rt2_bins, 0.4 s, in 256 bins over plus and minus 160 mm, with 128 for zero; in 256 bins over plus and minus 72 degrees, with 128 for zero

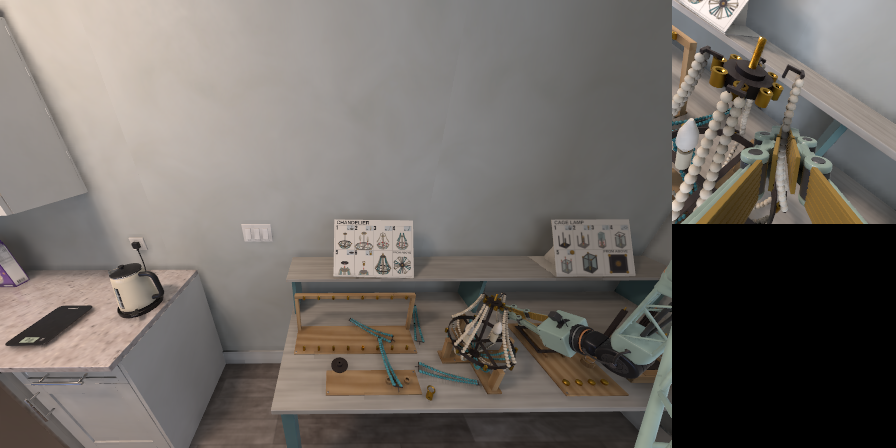R 778 -526 288, 88 24 -40, 38 -87 32, 8. Base. Camera 72 209 1026, 91 -1 -42, -1 -100 0

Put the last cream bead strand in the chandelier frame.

0 128 128 122 127 128 128 255 128 128 128
